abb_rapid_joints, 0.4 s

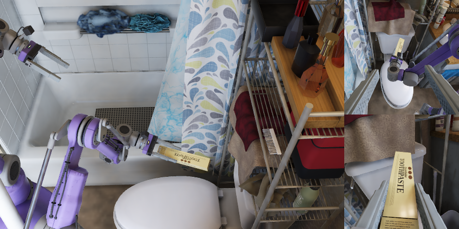R joints -25 48 153 103 -86 108, 523 -172 873, 45 -85 -26, -89 -40 -24, 44. L joints 39 -24 74 58 95 96, 309 177 1274, 41 -71 -57, -77 -61 21, 80. Torso joints 317. Camera -67 -720 2110, 46 44 -77, 69 -72 -1
T_ROB_R: MoveAbsJ [-24.6,48.2,153.1,102.6,-85.5,108.4], vmax, fine, tool0;
T_ROB_R: g_MoveTo 44.2;
T_ROB_L: MoveAbsJ [39.5,-23.8,74.4,57.7,95.4,95.6], vmax, fine, tool0;
T_ROB_L: g_MoveTo 80.0;
Set_torso [317.1];

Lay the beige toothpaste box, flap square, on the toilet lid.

T_ROB_R: MoveAbsJ [-28.6,62.0,157.6,107.0,-98.4,105.1], vmax, fine, tool0;
T_ROB_R: g_MoveTo 41.7;
T_ROB_L: MoveAbsJ [39.5,-23.8,74.4,57.8,95.4,95.6], vmax, fine, tool0;
